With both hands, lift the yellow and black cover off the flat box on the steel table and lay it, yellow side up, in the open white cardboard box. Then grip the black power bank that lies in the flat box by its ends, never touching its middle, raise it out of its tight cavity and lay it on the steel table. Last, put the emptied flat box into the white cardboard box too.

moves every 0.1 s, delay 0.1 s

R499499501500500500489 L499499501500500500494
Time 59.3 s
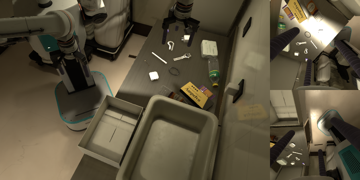C557 R437674388500600500408500461116e340609373 L550659420500600500408500461116e455590444

R510503504501507497500 L502505499500503500500
R528510510502519493477 L508514496500509500487
R541514513504527490500e520507497 L514521492500513500500
R545515514506529489487e520496506 L517526491500516500492
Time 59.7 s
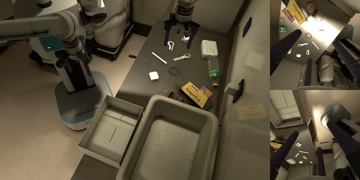C557 R445677390507600502402507479093e343611372 L553663419500600500405500469103e457590444

R545514515507529488500e520495507 L516527492500517499500
R543513515508529488500e520502502 L515525492499516499500
R542513514509528489489e521506500 L514524491499516500492
R542514514511528489500e522509499 L515524491500516499500
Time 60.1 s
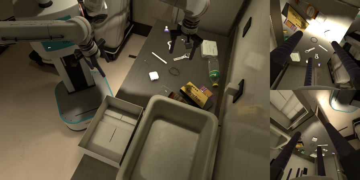C557 R465684397524597506405522524076e352610374 L561676414499600500400499494090e466593441

R543514514512527489488e523512498 L516526491500516499493
R543513514513527490500e524513498 L516526491500516500500
R543512514514527490488e525514498 L516524492500516499492
R544513515516526490500e525514500 L516525491499516499500
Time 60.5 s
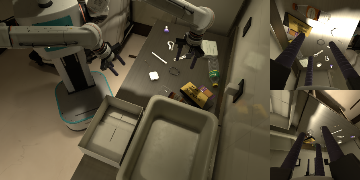C557 R484691403540591510427525564052e363614374 L568687410499600501402499519075e476599439

R544513515517526490488e527510505 L516526491499516499493
R545513514518526490500e528509508 L516526491500517499500
R545513514519525491488e529508511 L516526491500517500492
R543513514521523491500e530510512 L516526491499516500500
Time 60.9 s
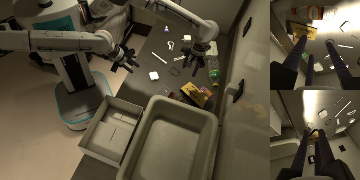C557 R504697409556582514461512591028e375618377 L576700406500600501410499543060e485605437

R542513514521522491490e530513512 L516525491499516499493
R542515513521521492500e532517513 L515525491500516499500
R541519513520519493496 L515526491500516499495
R537526511516515494500 L513528492500514499500
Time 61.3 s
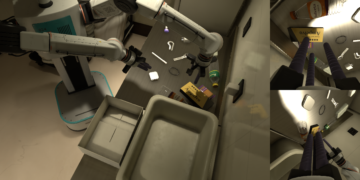C557 R524704415569570517492483598009e388622383 L584712402500600501424499564046e495614435

R528526509512510496500 L510524495499511500500
R514515505506505497500e515519502 L505512498
Re503513494 L500501500500501499500
Re499513490
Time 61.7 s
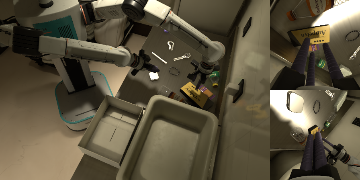C557 R534713418575564518503469595009e398630388 L589721400499600500433500574045e502621435

Re499516488
Re499518488
R500500500e499520488
Re498522487
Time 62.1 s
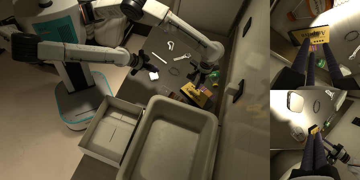C557 R534713418575564518503470595009e397635384 L588720400500600500433500574045e502621434

Re498522487
Re499523488
Re499523489
Re499524490
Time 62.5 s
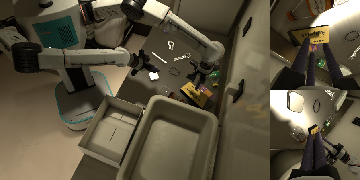C557 R534713418575564518503470595009e396642378 L588720400500600500433500574045e502621434

Re500526491
Re498527491
Re500527493
R501504502e503531496 L499502500500501500497
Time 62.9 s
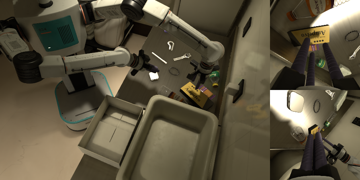C557 R534713418575564518503470595009e395652374 L588720400500600500433500574045e502621434

R508519503501501500500e509535502 L502513499500504500500e507515495
R514533504502502499500 L505525497500505500500e511522494
R516539505 L505529497499504500500e511522495
R513538504 L502526499499503500500
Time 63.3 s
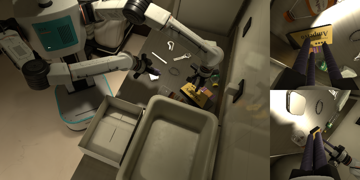C557 R539723419575563518504468595009e398666374 L590728398500600500437499577042e504625433

R509531504500500500500 L499518501
R506521503 L498511501
R502510502 L498504500500500499500
hold
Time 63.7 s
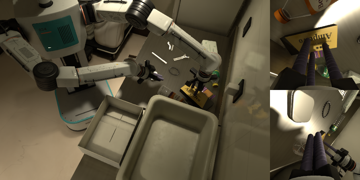C557 R543736420575563518504468595009e403675379 L590736398500600500438500579042e506630432

hold
hold
R499499500
hold
L498498501
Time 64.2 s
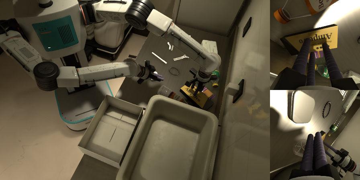C557 R543736420575563518504468595009e403675380 L590736398500600500438500579042e506630432

L497497502
hold
hold
hold
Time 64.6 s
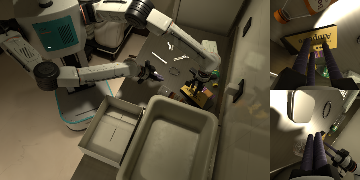C557 R543736420575563518504468595009e403675380 L590736399500600500438500579042e506630432

L500508498
L500516496
L500515497
L499509500
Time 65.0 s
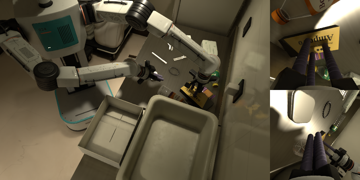C557 R543736420575563518504468595009e403675380 L590740398500600500438500579042e507632431

L493503504499499500500
L488502507500496500497
L482502511500494500500
L477502514500492501500e487489495
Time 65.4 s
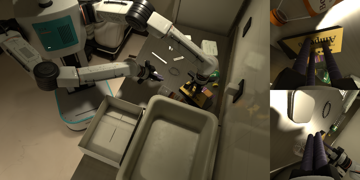C557 R543736420575563518504468595009e403675380 L588742398500600500436501577041e506632431

L474502518500490501490
L471502520500488500500
L471502521500488500509
L473502521501489501500
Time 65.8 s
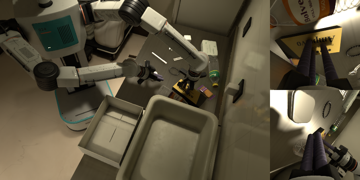C557 R543736420575563518504468595009e403675380 L578742405501600499426501567031e499623430

L477502518501491501500
L482503514500493501500
L487503511500495501500
L491501508500497501505e496501496
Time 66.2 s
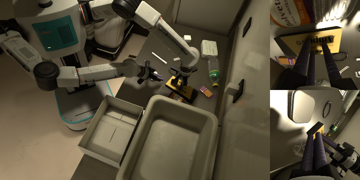C557 R543736420575563518504468595009e403675380 L570742412500600499417501556039e493617430

L495495504501498500500e496502496
L501489499501499500524e499501499
L511488492e507506500
L519493488500500500532e514515497
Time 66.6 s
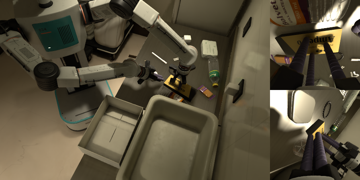C557 R543737420575563518504468595009e403676380 L568740413500600500416500554061e491616430

L522498486e517520496
L522499485499500500524e517520497
L518499487e515518498
L514498490e512516499
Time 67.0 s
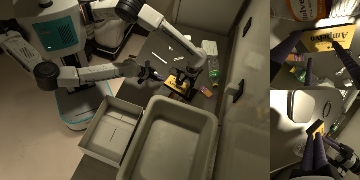C557 R543736420575563518504468595009e403675380 L578739407499600500416499554108e497622429

L507497494e508511499
Le504506499
hold
hold
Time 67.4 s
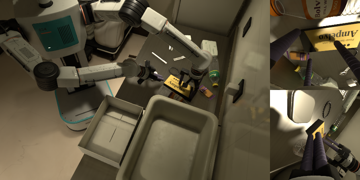C557 R543736420575563518504468595009e403675380 L582738404500600500416500554109e500625429

R499499503495494498500 L498500500500502500500
R500500504491488496500 L497502499500504500497
R500501504490487495500 L497503498500505499500
R499501504490487495500 L497503498501504499500
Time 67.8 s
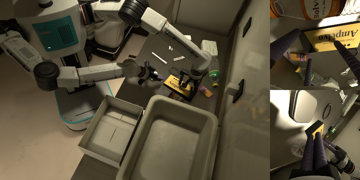C557 R544736421575562520495474597009e403676380 L582739404500600500417500556109e500625429

R499500504489487495500 L497503499501503500500
R500500504489487495500 L497504500500503500500
R500500505490486494500 L498504501
R500500505490486494500 L498504500
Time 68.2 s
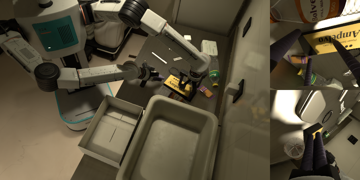C557 R544737422575560526474491596009e403678380 L581741403500600500421500561106e500626428

R499500504490487494500 L498503500
R499501505490488493500 L499503500
R499507503492491495500 L499504501
R499513503495494497500 L499504501
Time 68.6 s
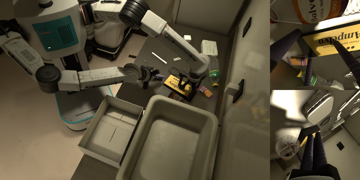C557 R545738424575558532455509589009e403682380 L581743403500600500421500561106e500627428

R499515502 L499503501
R499515501 L499501500
R498508501
R498502501
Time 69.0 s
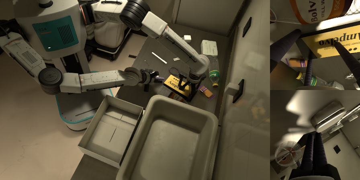C557 R545745424575557533451514586009e403688382 L581745403500600500421500561106e501628428

L498498501
L498498501500500500484
hold
hold
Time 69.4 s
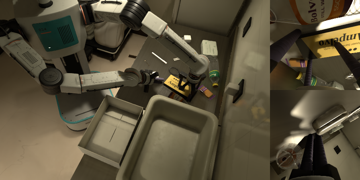C557 R545746424575557533451514586009e403689382 L581745403500600500421500561106e501628428

hold
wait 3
L499499501500500499504
hold
hold
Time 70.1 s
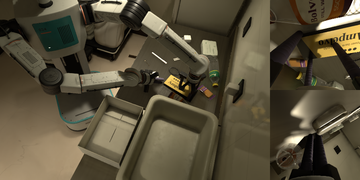C557 R545746424575557533451514586009e403688382 L581745403500600500421500561095e501628428

hold
hold
hold
L499499500500501500500
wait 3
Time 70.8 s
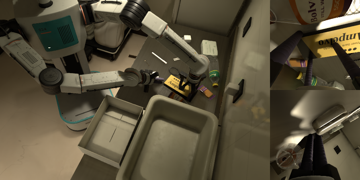C557 R545746424575557533451514586009e403689382 L581745403500600500421500562095e501628428

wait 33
R499498500
R501498498
R503499497
R504499497
R503497497 L499497501
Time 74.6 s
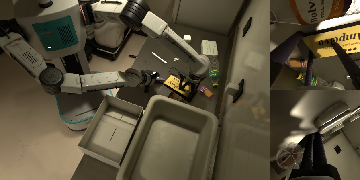C557 R546746423575557533451514586009e403689383 L581745403500600500421500562095e501628428

R502488498499500499500 L498489501
R501478498 L496479502
R500470498 L495472502
R500467499 L495469502
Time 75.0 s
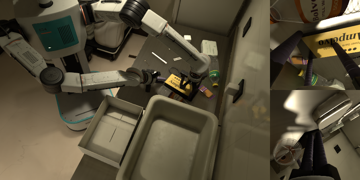C557 R547741423575557534451514586009e404687383 L582741402501600500421501562095e500625429

R501468499 L496470502e495491502
R501472499 L497474502e495494501
R501482498 L497485502
hold
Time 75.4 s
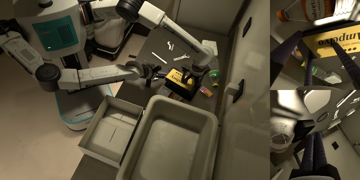C557 R547729423575558533451514586009e403679381 L581728402501600500421501562095e497620431

hold
L496500502
hold
R498496498500499500500 L494499503500498500500
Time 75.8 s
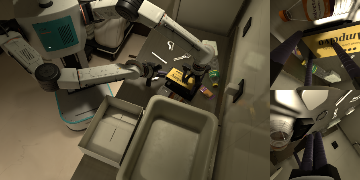C557 R547728423575558533451514586009e403679381 L582727402501600500421500562095e497619431

R486493494499495503500 L485495505500493500500
R472489489498490506500 L475491507500487501500
R465485485497486508500 L468487509501484501500
R464484485496485508500 L466486510501483501500
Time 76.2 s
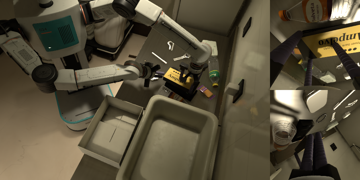C557 R540726421568562539443512581009e400677377 L577725404501600499415501553095e492615431

R465484485495485508500 L466487510501483501500
R466485486495485508500 L466488510501484502500e473489494
R467485485494485508500 L465488509501483502500
R467486482493485508500 L463488507501483502500
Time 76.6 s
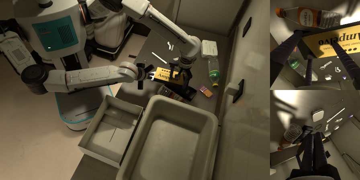C557 R524720414549573548425507566009e395670372 L564720407502600499404502529095e479607430

R467486480493485507500 L462488505501483501500
R468486478493485507500 L461488503501483501500
R469487475492486507500 L460489499501483502500e467497495
R470489472491486506500 L460491496500483502500e467498496
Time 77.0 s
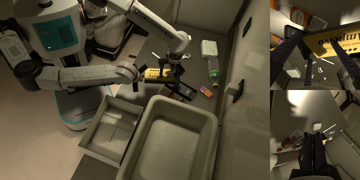C557 R510715405528582550411502546009e393661371 L550715409502600500400502502095e465602429

R471490470491487505500 L459492492500483502500e472493503
R472490467491488505500 L458492488501483502500e478488510
R473492463491488505500 L457494483501483502500e483487514
R474494459491489504500 L457496478500483502500e487488515
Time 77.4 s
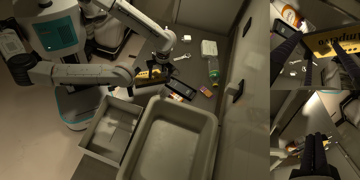C557 R496711391511590543404498528009e391651371 L534711406502600500403502475095e450598431

R475495456491490503500 L457497473500483502500e491490514
R476497454491491503500 L457498469500484502500e495492511
R476498453492492502500 L457498466499485502500e498494509
R477498452492492501500 L457499464499485502500e501495507
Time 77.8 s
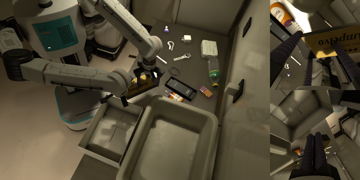C557 R485709371499595531401494514009e389645372 L518710395502600501414502449095e444594437

R478498452491492500500 L456499463499484502500e503497504
R478499453491492499500 L456498463499484502500e504498502
R478499455491492499500 L456498462498485502500e506500500
R479498456492492498500 L456498462498485502500e507502497
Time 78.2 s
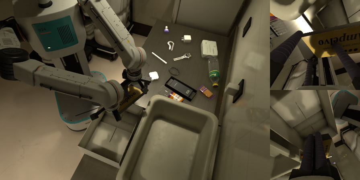C557 R475709349495598519400494503009e385642370 L500710380502600502430503428095e441593439

R480499457492492497500 L456498462498484501500e509503494
R481500458492492496500 L457499462498485501500e510505492
R482506462493493496500 L459504463498486502500e512509487
R484514468495494496500 L463512467498488502500e516511484
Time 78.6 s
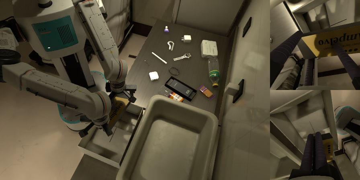C557 R466709329496600506400497492009e379641366 L483711365502600502451503413095e442594437

R490527480497495497500 L475525477498492501500e525513483
R496539493 L487537488498497501500e527516481
R501546501499499499497 L495544495
R502547504499500499504 L498545497
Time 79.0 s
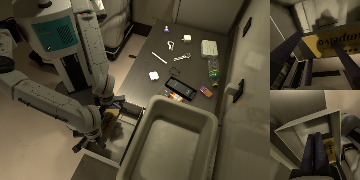C557 R461720318499600500401499486009e374646362 L473722356501600502463503407095e449599431

R501542505500500499500 L497541498
R501535505 L497534498
R501525505 L497523498
R501516504 L498515498499501500510
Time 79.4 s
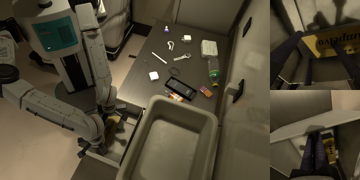C557 R461739317500600499401500486009e374656360 L473740355501600501464502407095e452607422

R499507501 L498507498498501500504
R498502497
hold
hold
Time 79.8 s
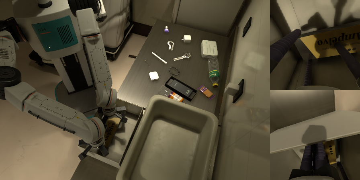C557 R461743317500600500401500486009e374659359 L472744355501600500463500407102e452609420

L499499501500500500500
R499498500
hold
R499499501
